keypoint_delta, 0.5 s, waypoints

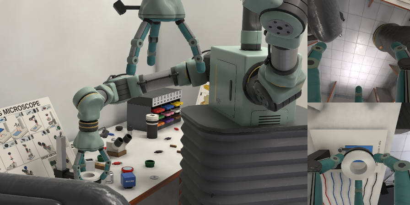R -196 548 1460, -1 100 1, 51 1 -86, 70, tips 0 -44 147, 37 21 146, -36 20 146. L 17 132 995, 1 100 0, -25 0 97, 142, tips 0 82 147, 71 -41 147, -71 -41 147. Base. Camera 638, 0 21 98, 100 -2 0

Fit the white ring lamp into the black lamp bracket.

R508462525510500485491500517t500510498i488493498m512494498 L499500500 B500500500
